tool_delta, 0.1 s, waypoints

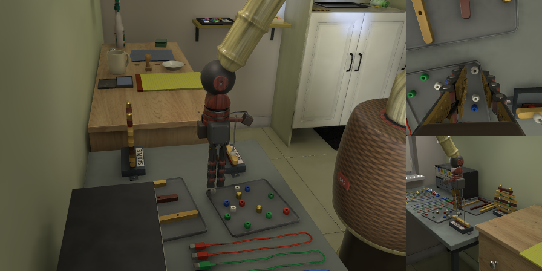R 45 543 803, 1 100 0, -20 0 98, 26. Base. Camera 1384, 1 46 89, 100 -3 0

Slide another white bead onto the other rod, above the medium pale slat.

R500502504500501500500 B501500500
